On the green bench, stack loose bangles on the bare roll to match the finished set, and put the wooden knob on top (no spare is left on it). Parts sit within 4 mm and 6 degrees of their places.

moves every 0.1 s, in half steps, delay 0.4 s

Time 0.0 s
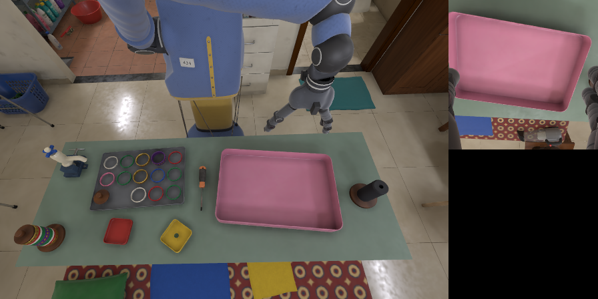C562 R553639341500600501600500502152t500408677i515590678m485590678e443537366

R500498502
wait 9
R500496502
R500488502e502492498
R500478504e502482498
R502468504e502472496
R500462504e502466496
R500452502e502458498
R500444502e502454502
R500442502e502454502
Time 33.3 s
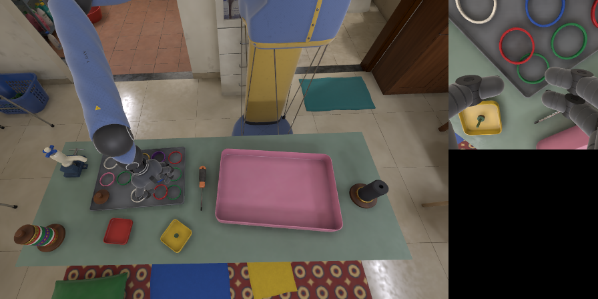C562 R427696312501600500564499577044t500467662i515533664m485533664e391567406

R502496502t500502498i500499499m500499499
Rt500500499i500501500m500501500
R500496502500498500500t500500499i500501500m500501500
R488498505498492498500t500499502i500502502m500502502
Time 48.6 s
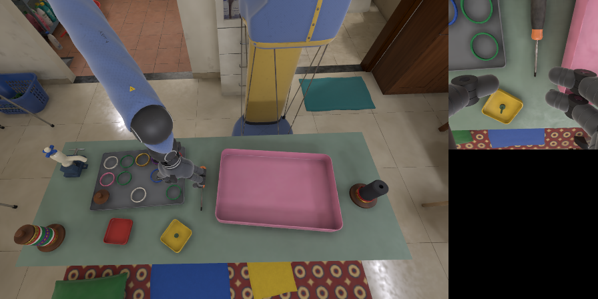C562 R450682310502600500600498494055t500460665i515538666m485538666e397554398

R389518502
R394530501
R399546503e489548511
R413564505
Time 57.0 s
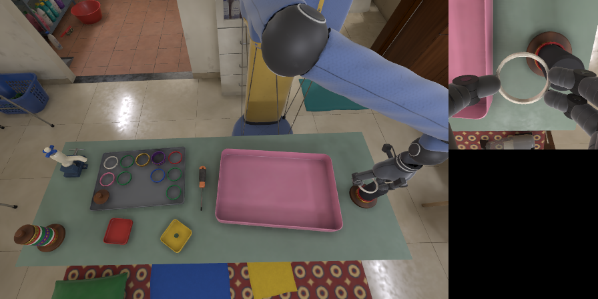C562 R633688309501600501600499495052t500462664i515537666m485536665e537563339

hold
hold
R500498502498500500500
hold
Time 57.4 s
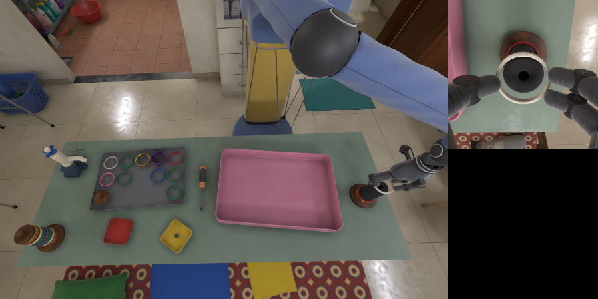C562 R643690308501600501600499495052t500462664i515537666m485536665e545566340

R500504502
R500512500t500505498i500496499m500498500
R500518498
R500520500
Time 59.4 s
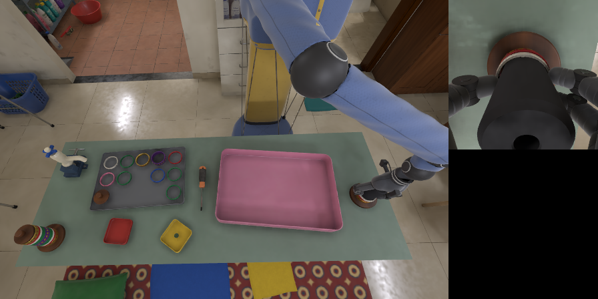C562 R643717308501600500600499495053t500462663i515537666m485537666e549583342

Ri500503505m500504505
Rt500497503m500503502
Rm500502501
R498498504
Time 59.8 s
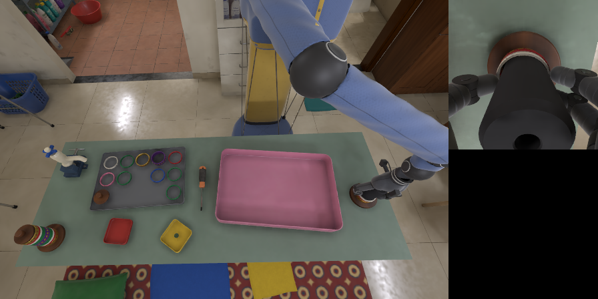C562 R643716308501600500600499495061t500458669i515542672m485541672e548583342

hold
hold
R500498502
hold
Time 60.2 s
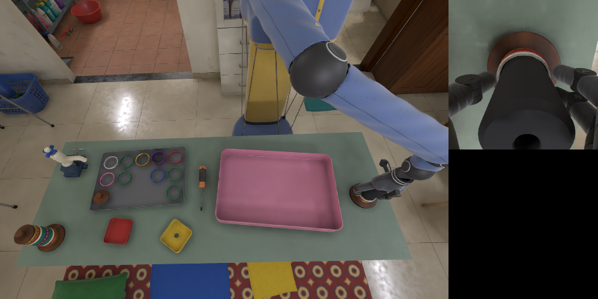C562 R643716308501600500600499495068t500454674i515545675m485544675e548583342

hold
R500486502
R500472502
R500446502
R500422502
R502400502
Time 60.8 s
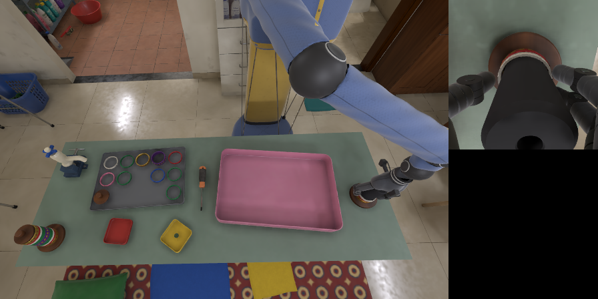C562 R642716308501600500600499495068t500454674i515545675m485544675e548582342

R498392502t500503496i500497495m500497495e486434495
R475398506t500505492i500495492m500495492e466432493
R447416507t500505492e443442491
R417446509502504500500t500504499i500498500m500498500e413466486
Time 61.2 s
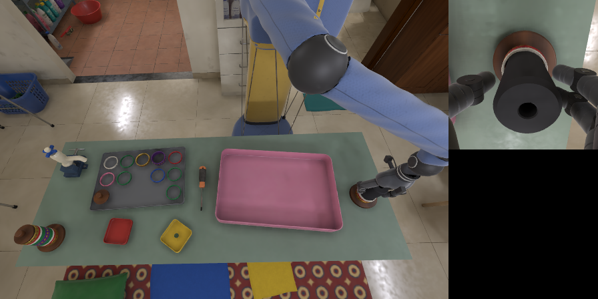C562 R642706308501600499600499495068t500454674i515545675m485544675e545577341

R395474511502506500500t500499502i500499498m500499498e397484487
R385490510502506500500t500501500i500499499m500499499e388490490
R385500512502506500500t500505501i500494498m500495498e390498495
R387496512t500500498i500500499m500501499e396498499
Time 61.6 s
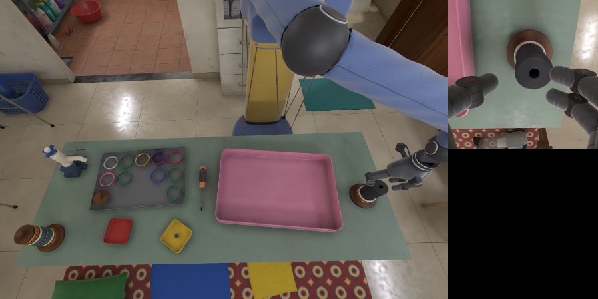C562 R635685309502600499600498495057t500460666i515539668m485539668e532561338

R387498512502506502500t500501498i500499499m500499499e397500503
R388500514502506502500t500497498i500503499m500502499e399500507
R389498512502506500500t500498499e394496513
R389498512502506500500t500498499e398494517
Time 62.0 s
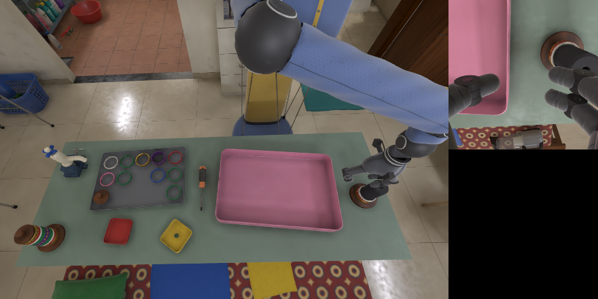C562 R614683310502600499600498491053t500462667i515538667m485537667e513559337

R387498512502506502500
R389496512500506502500
R389498512
R389498512502506500500e403496534
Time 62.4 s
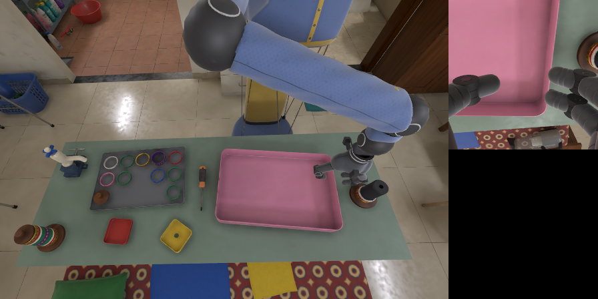C562 R587683313502600499599498486055t500461665i515538666m485538666e484557340

R389498512502506500500
R389498512502506502500
R389498512500506502500
R391498511500506502500e409496548
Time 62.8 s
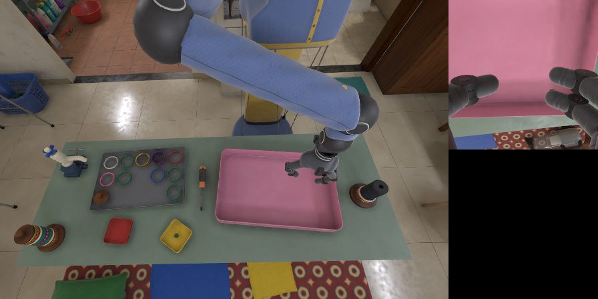C562 R563683315502600499599498483056t500460665i515539666m485538666e462556346

R389498512500506500500e413496553
R389496510502506500500e409500558
R389496512e412504561
R389498512500506502500e416504563
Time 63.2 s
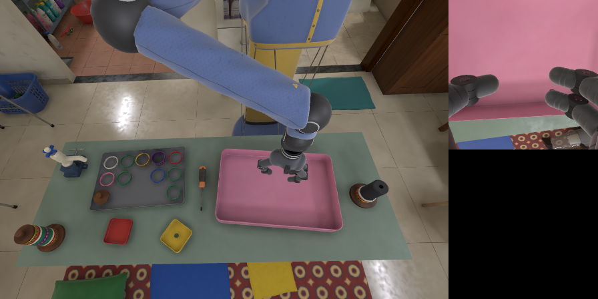C562 R542683317502600499598498479056t500460665i515539666m485538666e446556354

R389498510500506502500e420502565
R391498513500506502500e424502568
R391496513500506502500e432504566
R389496512500506502500e432508570
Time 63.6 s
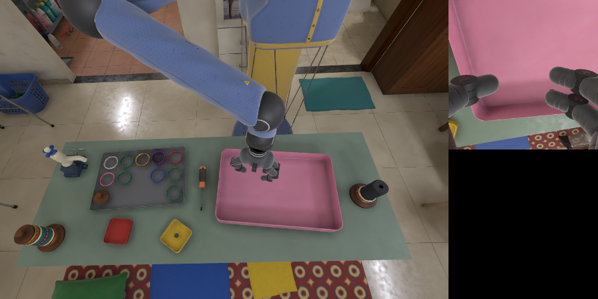C562 R517683319502600500597498475056t500460665i515539666m485538666e427555366

R389496510500506500500e435506573
R389498512500506500500
R389498512500506502500
R389496510500506502500
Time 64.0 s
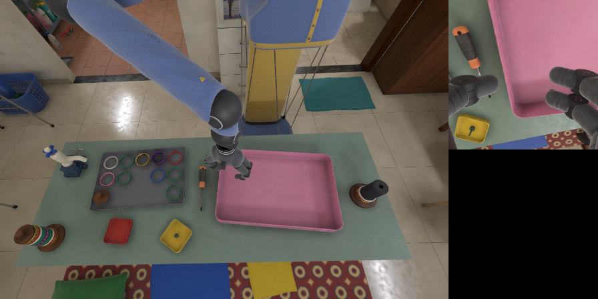C562 R493683321501600499596498471056t500460665i515539666m485538666e411555380

R389496510e454508568
R391496513500504502500e463504561
R391496513500506502500e465508561
R391498513500508502500e464512563
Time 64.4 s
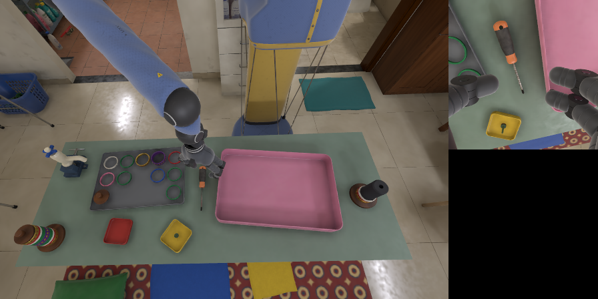C562 R466683323502600499594498466056t500460665i515539666m485538666e395557400

R389498512500506500500e469516560
R389496512500506502500e473514554
R389498512500506502500e480510544
R391500511500506502500
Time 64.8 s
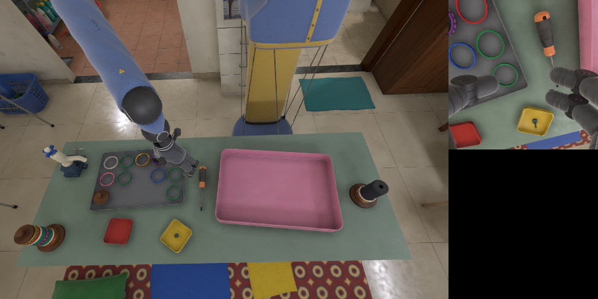C562 R442683325502600499593498463056t500460665i515539666m485538666e386559415

R391502511500506502500
R391510511500506502500
R391518513500506502500
R397530511500506502500e495510514
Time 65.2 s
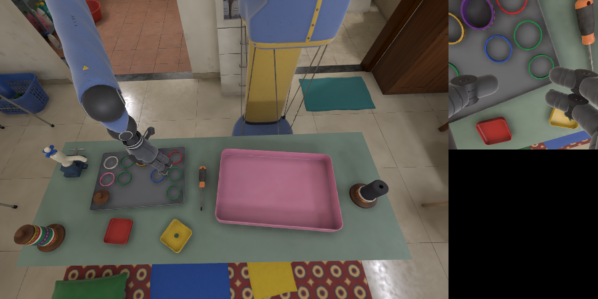C562 R418683327502600499591498459056t500460665i515539666m485538666e381561426

R401544511500506502500
R413560509500506502500
R425576508
R439586507498504504500
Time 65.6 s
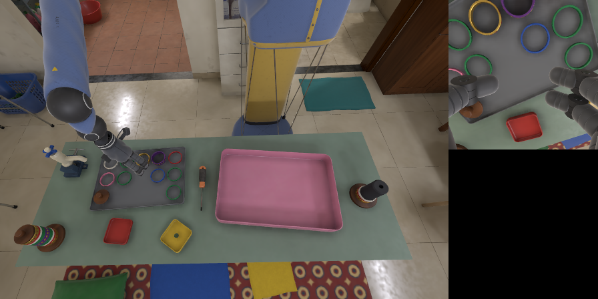C562 R394686329502600500589498455056t500460665i515539666m485538666e379564432

R449588508498504504500
R467574505
R488554503
R500528502
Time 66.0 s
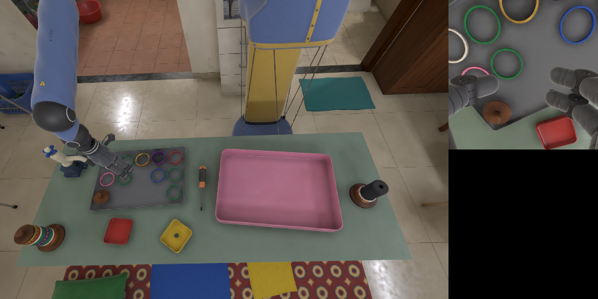C562 R376701331502600500588498452056t500460665i515539666m485538666e379568430

R504508504
hold
R502496502
R502498500
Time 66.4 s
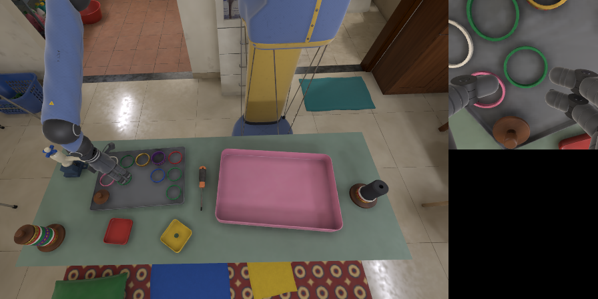C562 R370716331501600500587499451056t500460665i515539666m485538666e381573426

R504506500
R508518501
R508528501
R508532499
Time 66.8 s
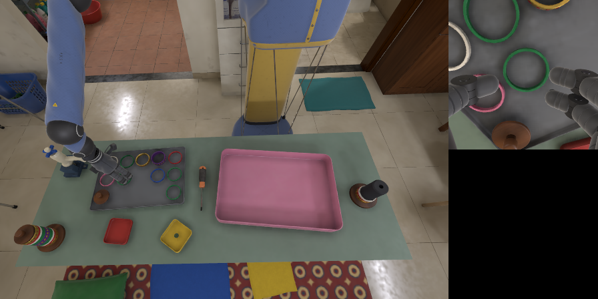C562 R370716331501600499587499451056t500460665i515539666m485538666e380573427

R506526501
R504518502
R502508502
hold
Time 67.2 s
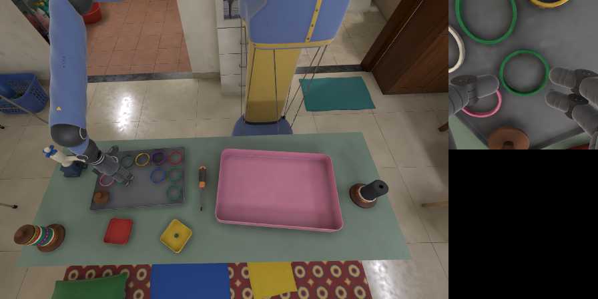C562 R371720331501600499587499451056t500460665i515539666m485538666e381574425

Rt500501500i500499500
Rt500504499i500497499m500498499
Rt500505498i500496499m500497499
Rt500504499
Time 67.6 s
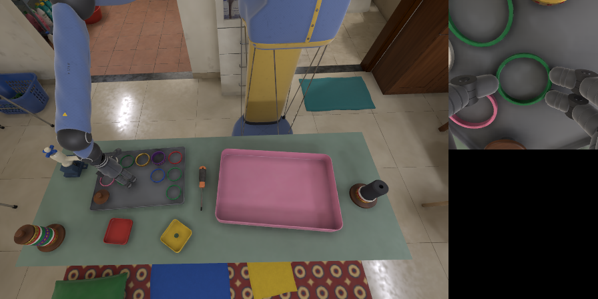C562 R371725331501600499587499451056t500460664i515539666m485538666e382576423

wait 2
R502488504
R504474502
R508452503
R514434501t500503499m500498500
R530416501t500504499i500497500
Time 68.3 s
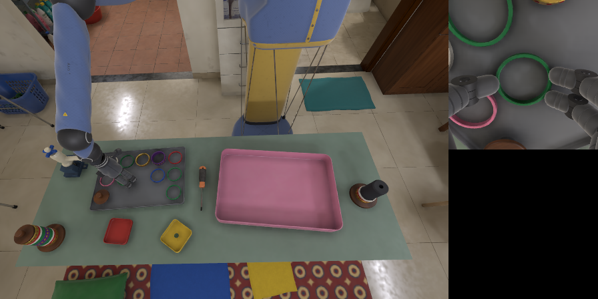C562 R371725331501600499587499451055t500461664i515538665m485538665e382576423

R550406498500498498500i500496499m500497499
R565402496500496498500t500505499m500496499
R575408496502494500500t500506498i500495499e500474502
R589424494502494500500e505478488
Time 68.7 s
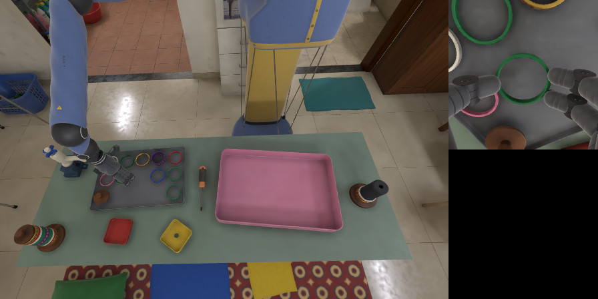C562 R373715331501600499587499451052t500462663i515537665m485537665e380573429

R601442493502494500500e508482479
R609460491502494498500e511488471
R613468492502494498500e515488461
R617480492502494498500
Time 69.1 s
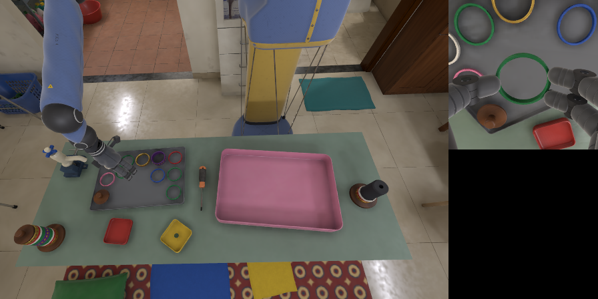C562 R386696330501600498588498453052t500462664i515537666m485537665e378567433

R617488492502494500500
R619494494502494500500
R619496492500494498500e525492444
R617496492500494498500
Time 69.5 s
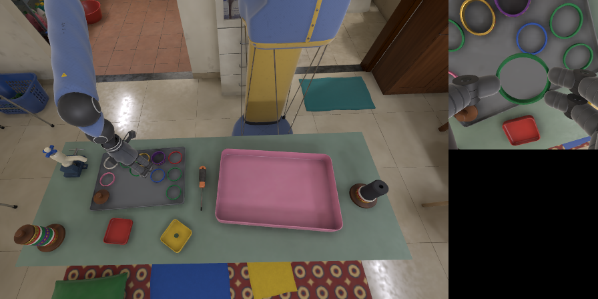C562 R409688328501600499590499457052t500462664i515537666m485537665e381565427

R615496494500494498500
R615498494500494498500
R615496492500494498500e538496435
R617498492500494500500e544494428
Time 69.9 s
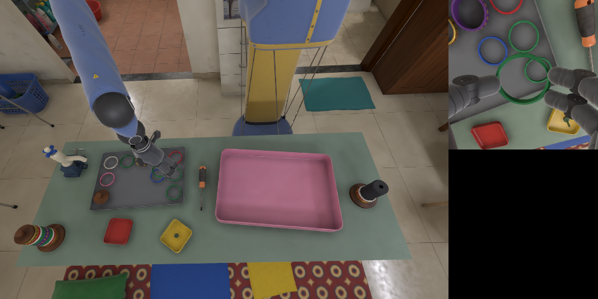C562 R433687326501600499592499461052t500462664i515537666m485537665e386563415

R617496490500494500500e544494432
R617496492500492498500e548502432
R615496492500492498500e552502432
R615496492500494498500e554498432
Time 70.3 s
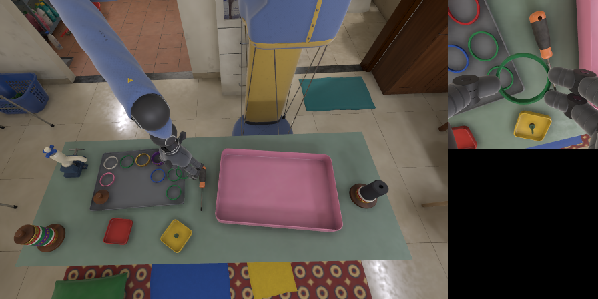C562 R455688324501600499593499464052t500462664i515537666m485537665e392563404

R617498494500494500500e564502427
R617494492500494500500e566502429
R617498494500494498500e568506434
R617496492498494498500e572504436
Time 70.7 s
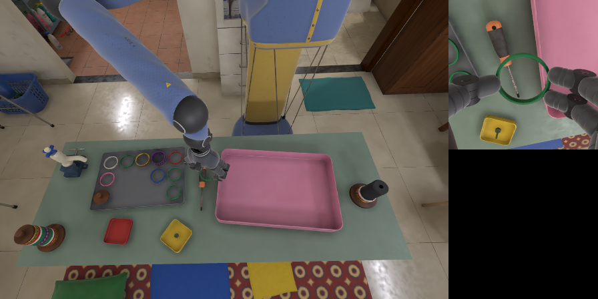C562 R482688321501600500595499470052t500462664i515537666m485537665e406561385

R615498492498494500500e576508436
R617498492500494500500e582508437
R615498494500494498500e581508443
R617494492500494498500e585504445
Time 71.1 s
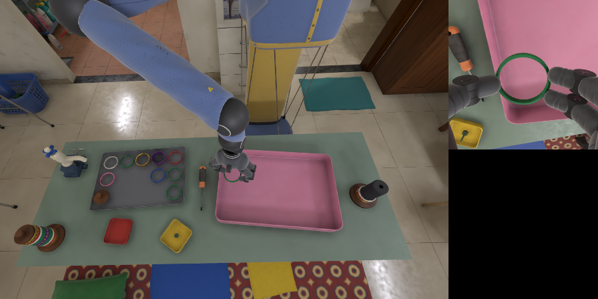C562 R506688320501600500596499474052t500462664i515537666m485537665e421561370

R615496492498494500500
R617498492498494500500
R615498492500494500500e594510454
R615496492500494498500e598504458
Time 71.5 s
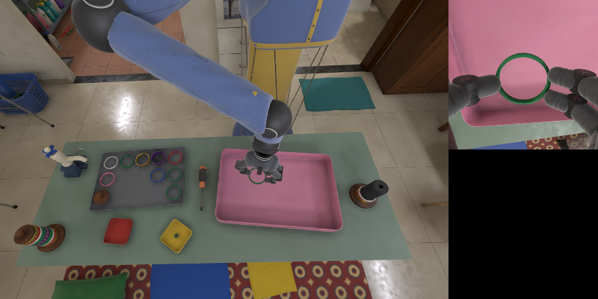C562 R528688318501600500597499477052t500462664i515537666m485537665e435562360

R615496492498494498500
R615498494498494500500
R615498494500494500500
R617496492500494500500e611502473
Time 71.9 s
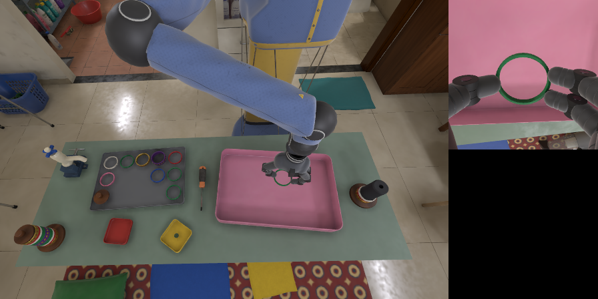C562 R555688315501600500598499482052t500462664i515537666m485537665e461562346

R617498492498494500500e620474478
R617498494498494500500e618470484
R617494492498494498500e609492489
R615498492498494498500e607512493
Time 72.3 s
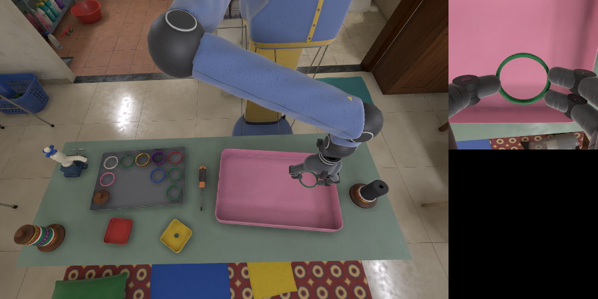C562 R576688314501600500599499486052t500462664i515537666m485537665e477564341

R613498492498494498500e609514497
R615498492498494500500e612514502
R615498492498494500500e612518506
R617498494e617516512
